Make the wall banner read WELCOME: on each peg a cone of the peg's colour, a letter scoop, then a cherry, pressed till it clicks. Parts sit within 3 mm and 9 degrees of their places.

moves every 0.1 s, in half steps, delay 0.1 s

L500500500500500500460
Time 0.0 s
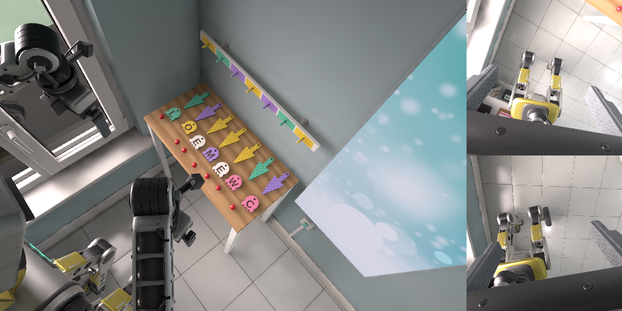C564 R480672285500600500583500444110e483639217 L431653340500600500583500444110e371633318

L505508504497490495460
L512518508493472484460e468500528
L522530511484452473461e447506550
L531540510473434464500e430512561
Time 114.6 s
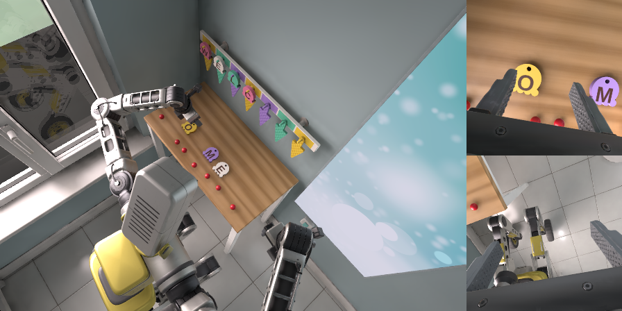C564 R552726280500600500555500416110e528693215 L482770418522596518557502418067e403745405

L462578509475502532500e511502504
L478560504483502523500
L493538501490500513500
L499518498
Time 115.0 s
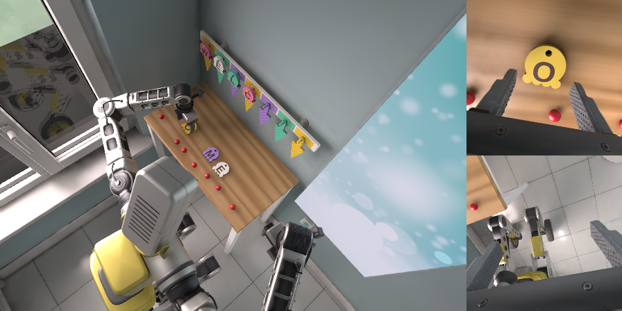C564 R552726280500600500555500416110e528693215 L475785419501600501556500417067e404745406

hold
hold
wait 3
L501498502
hold
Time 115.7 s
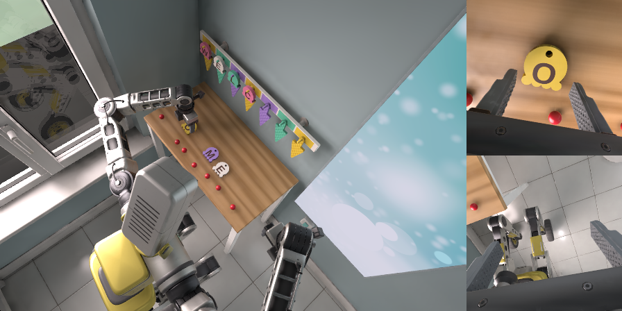C564 R552726280500600500555500416110e528693215 L475786419500600500556500417067e405745406

hold
L500502500
L500512500
L498524501
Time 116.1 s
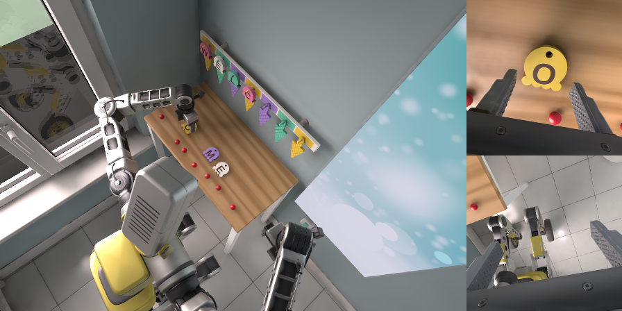C564 R552726280500600500555500416110e528693215 L475786419500600500556500417067e405745406

L498532501
L500534500
L500526500
L500516500
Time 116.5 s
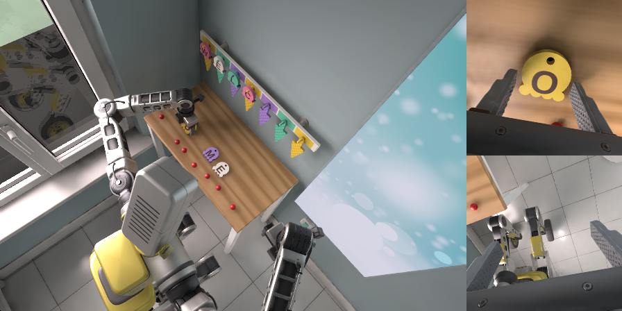C564 R552726280500600500555500416110e528693215 L475793419500600500556500417067e404747406

L500508500
hold
L500500500
hold
L500500500500500500460
L500500500500500500460
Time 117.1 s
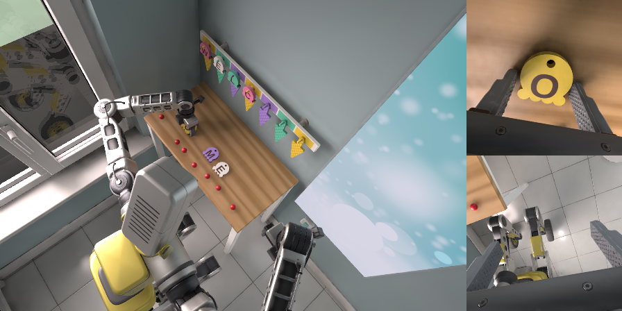C564 R552726280500600500555500416110e528693215 L475794419500600500556500417067e404747406

L500500500500500500460
L500500500500500500490
L500496500500500500490
L503474500503500498490
L510446497507500492500
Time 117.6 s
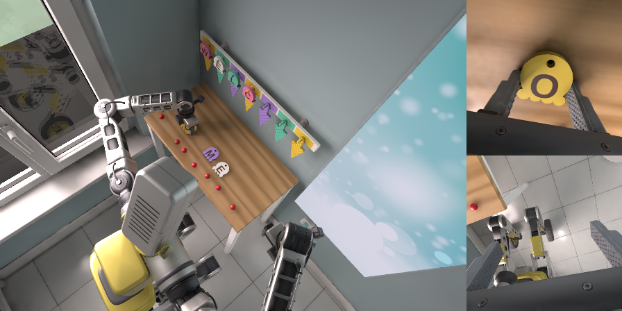C564 R552726280500600500555500416110e528693215 L475794419500600500556500417057e404747406

L530422487515500481500
L551410478525498470500
L568412473530496464500
L577422468532496460500
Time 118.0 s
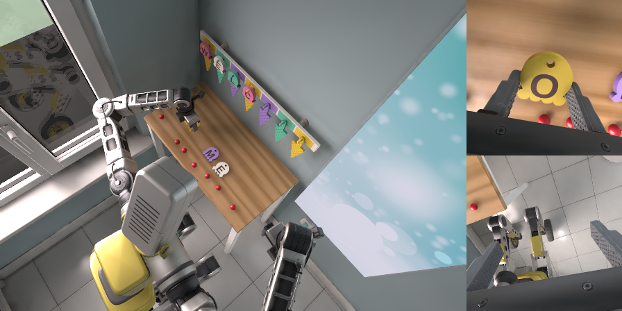C564 R552726280500600500555500416110e528693215 L481779417513598512557502418057e404745406

L578432467534496456500
L578436467534496456500e515478503
L578438470534498456500
L578438470534498456500
